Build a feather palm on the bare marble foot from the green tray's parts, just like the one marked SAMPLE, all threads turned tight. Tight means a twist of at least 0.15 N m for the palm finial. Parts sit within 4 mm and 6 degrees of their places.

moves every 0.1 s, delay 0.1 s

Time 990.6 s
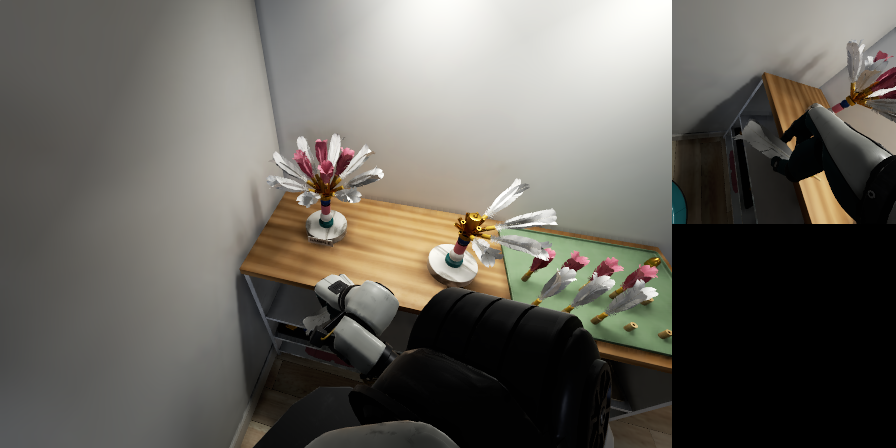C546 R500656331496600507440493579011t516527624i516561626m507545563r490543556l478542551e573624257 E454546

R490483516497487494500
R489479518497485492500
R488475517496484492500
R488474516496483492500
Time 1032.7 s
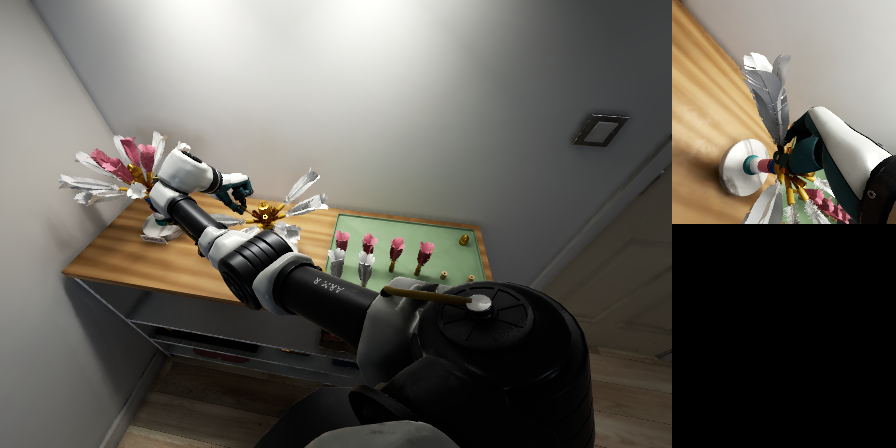C546 R439634395525597496515500599000t516536624i516558625m507544566r490542559l479540553e476590312 E454546

R503500498
R502500498
R501499498t500505499m500500501r500500501l500500501
R501498498
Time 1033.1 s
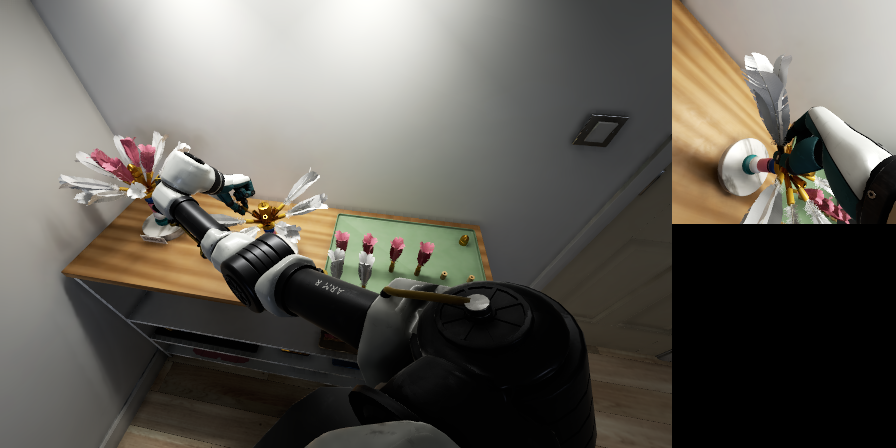C546 R440634395525597496515500599000t516536625i516558625m507544566r490542559l478540554e477591311 E454546

hold
hold
hold
R501498498
R502499498
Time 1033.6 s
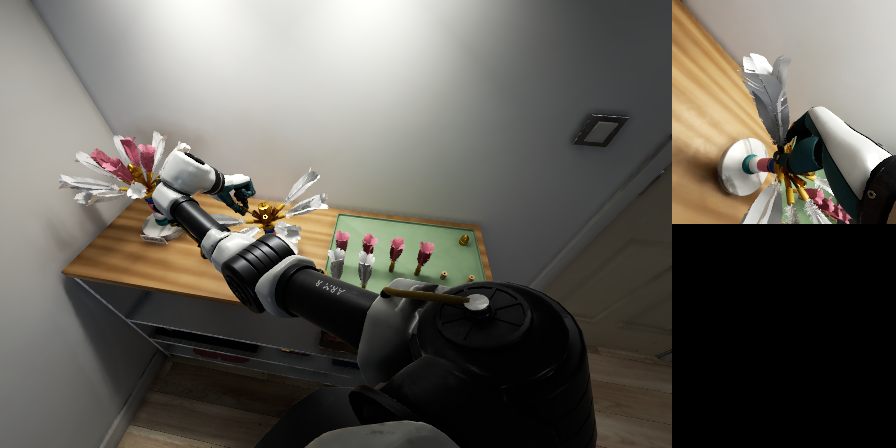C546 R440634395525597496515500599000t516536625i516558625m507544566r490542560l478540554e477591311 E454546

R503500498
R504501498500499500500
R504501498
R505502497
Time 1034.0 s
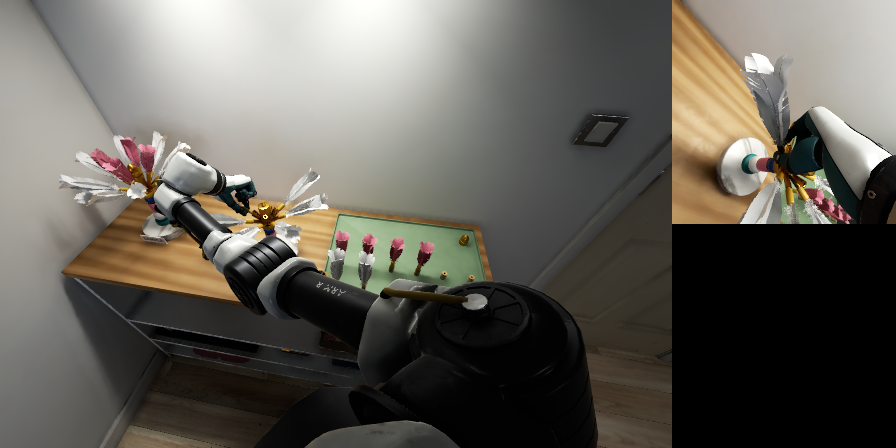C546 R441635395526597496514501599000t516536625i516558625m507544566r490542560l478540554e478594311 E454546

R504501497
R505502497
R504501498
R503500498
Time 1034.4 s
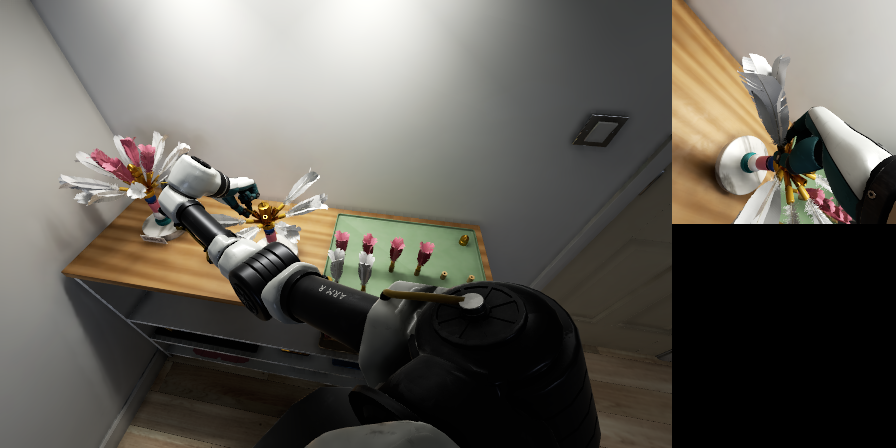C546 R443637394526597496514501599000t516536625i516558625m507544566r490542560l478540554e479596310 E454546

hold
hold
R501499497500498500500
R501499496500495500500
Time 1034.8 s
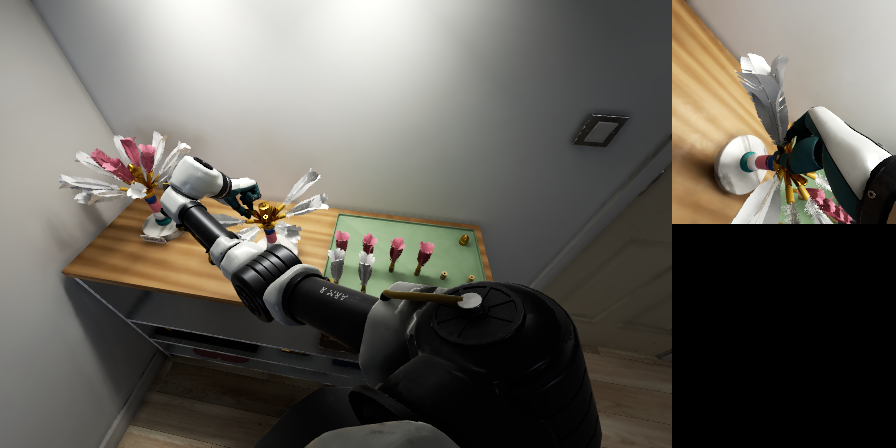C546 R444637394526597496514501599000t516536625i516558625m507544566r490542560l478540554e480597310 E454546

R500499494500491500500
R500499492500487499500t499506498i501494498
R501499490500484500500t499507498i501493498m499500499r500500499l501500499
R501498490501482500500t499508497i501492497m500501498r500501498l500501498
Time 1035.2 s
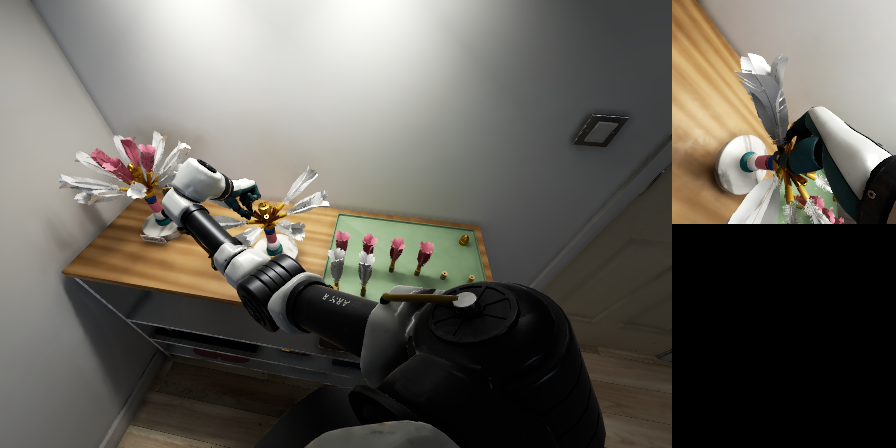C546 R443637392526596500499501600000t515537625i516558625m507544566r490542560l478540554e483603306 E454546

R501498490501481500500t500509497i502490497r500501497
R502499490500481500500t500510496i502489496m500501498l500501498
R502498490500481500500t501511496m500500498
R503498490500481500500t501507498i501493498
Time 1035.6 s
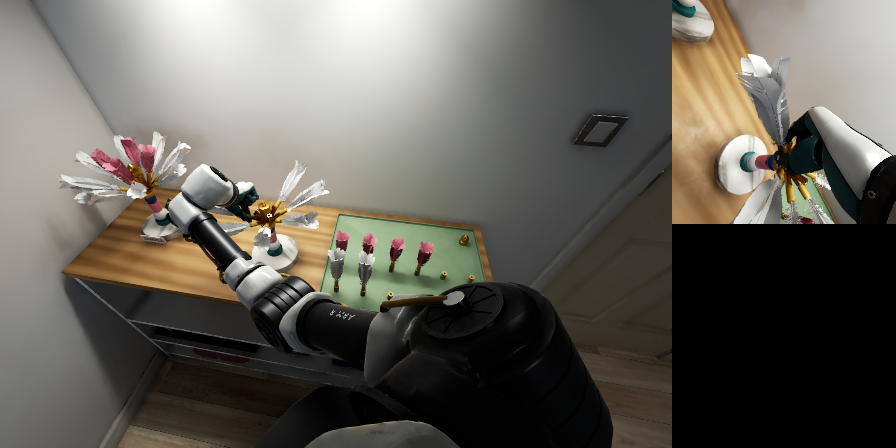C546 R444637389525596508469500595000t515537624i516558625m507545564r490543557l478542552e487611302 E454546

R503498491500481500500t500504499i500496499m500499500
R504498491500481500500m500500502r500500501l501499501
R504498491500481500500r500499502l501499502
R505498491500481500500m500500502
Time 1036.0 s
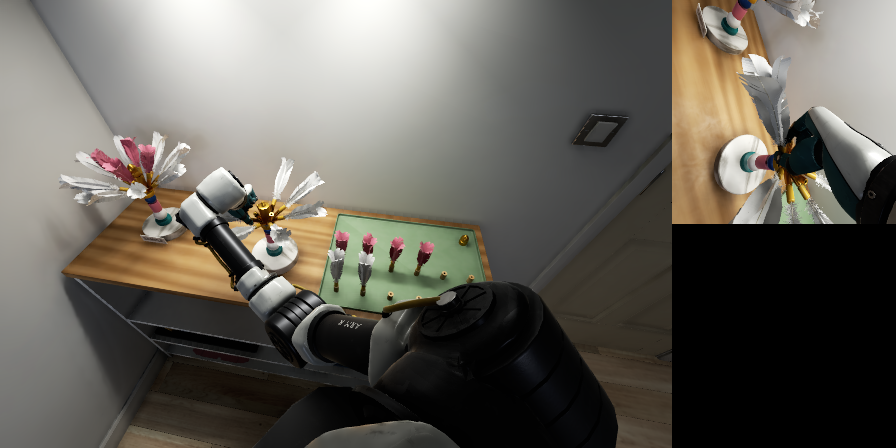C546 R445637386523596514447500585000t515537624i516558625m507544564r490542557l479541552e493617299 E454546

R505498492500481500500
R506498492500481500500
R506498492500481500500
R507498493500481500500
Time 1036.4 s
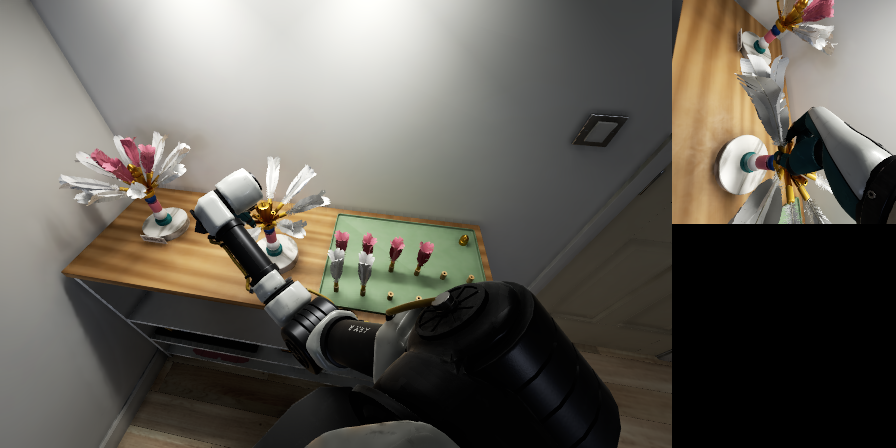C546 R447637383517596520424500565000t515537624i516558625m507544566r490542559l479541553e500620299 E454546

R507499493499481500500
R507498494499481500500t501505498m500500501r500500501
R508498495500481500500t501505499l500500501
R508498495500481501500
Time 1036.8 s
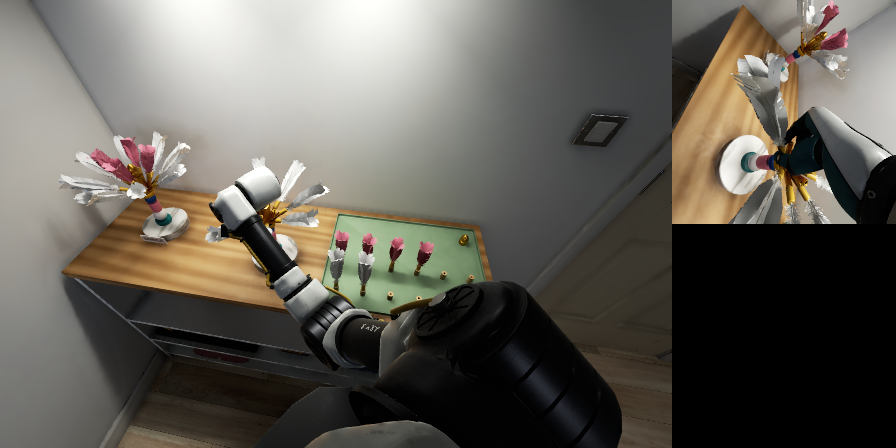C546 R450637381512596524410501544000t515537624i516558625m507544566r490542559l479541553e508622303 E454546

R508499495500482501500
R508498496500482500500t501506498i501494498r500500499
R508498497500483500500t501505499i501495499
R507498497499485500500
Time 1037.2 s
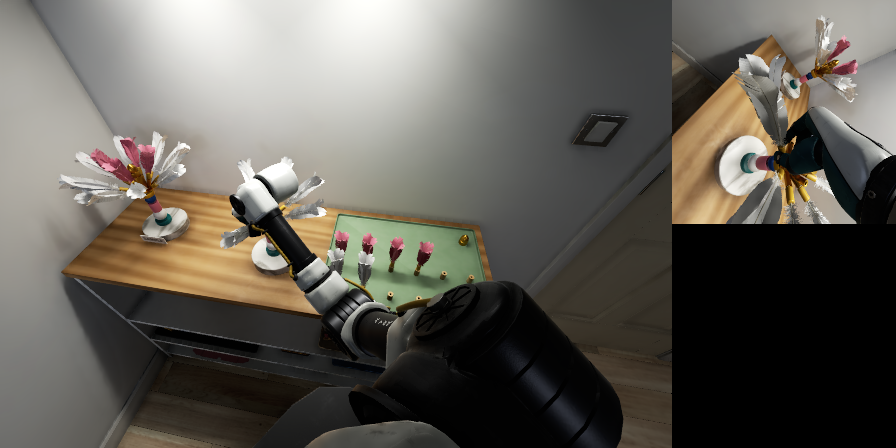C546 R452637380505596526402500519000t515537624i516558625m507544567r490542559l478540554e516622307 E454546

R505499497499489500500
R503498498500492500500
hold
hold
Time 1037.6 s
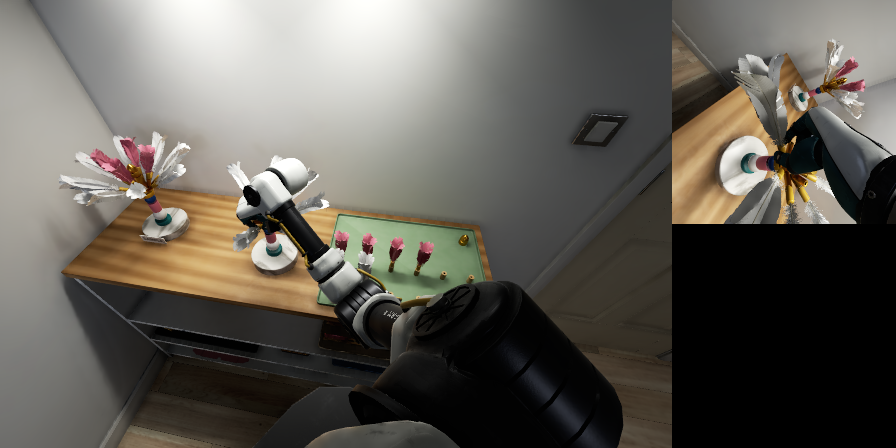C546 R454637380501596526400500504000t515537625i516559626m507544567r490542559l478540554e520621310 E454546

hold
hold
Rt501503499i500496499
R500497498t500501500i500499500
R500494497t500499500i500501500
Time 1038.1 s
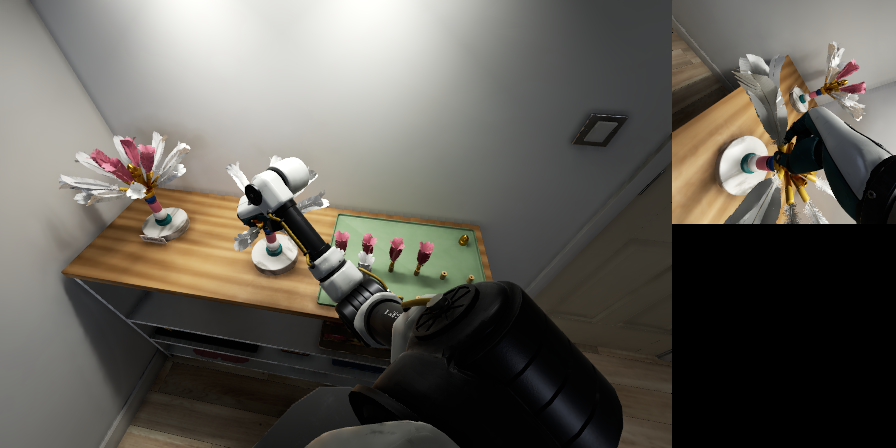C546 R454637380501596526400500504000t515536625i516559626m507544567r490542559l478540554e520621310 E454546

R500490497t500497500i500503500
R501485496500501501500t500495500i500505500
R502479495500502501500t500490499i499510499m500499503r500500502l500500502
R507476497501505502500t500492500i499506500m500498504r500500503l500500503
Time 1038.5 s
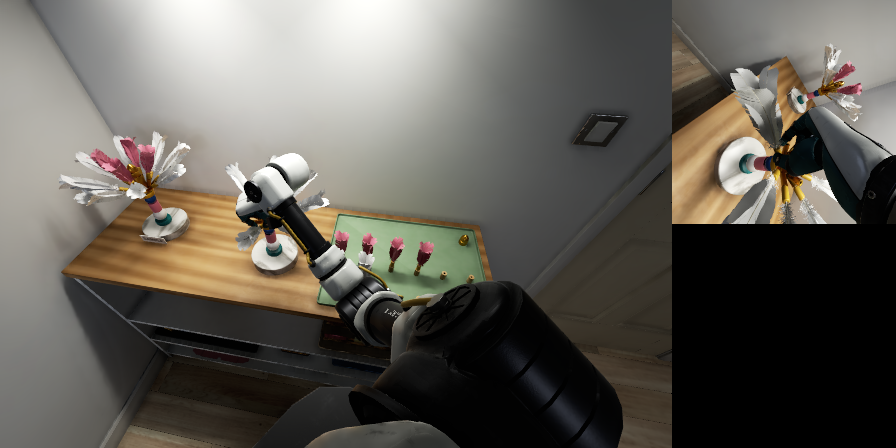C546 R455632379501597526400500505008t515531625i516564626m507544567r490542559l478540554e520620311 E454546

R512475500502509504500t500495500m500499504r500500504
R519477502503513506500t500499500m499499503
R524479504504516506500l500500502
R528483504504518507500m500500502r500500502
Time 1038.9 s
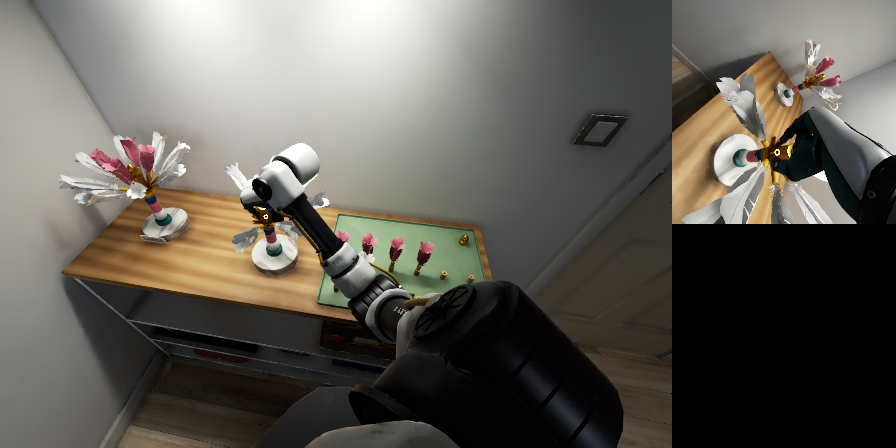C546 R463621380499595531404490525013t515527624i515568626m506542572r490542563l478540558e529621312 E454546

R530487503504518507500i500499499
R532491499504518507500m500501502l500499501
R533495496504518507500r500499501
R532500493503518507500
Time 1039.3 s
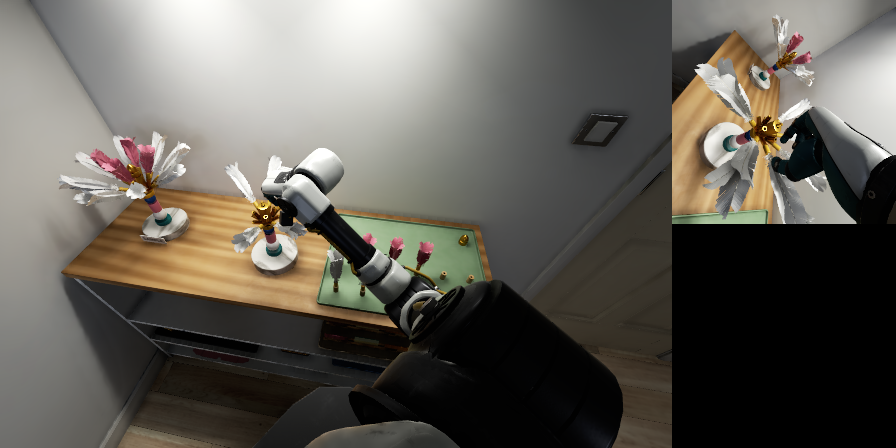C546 R475619381498593536413480546013t515527624i515567625m506543573r490541565l478540559e548621310 E454546

R532503491503518507500m500501501r500499501l501499501
R532506489503518507500
R532509489503518508500
R532512491503518508500
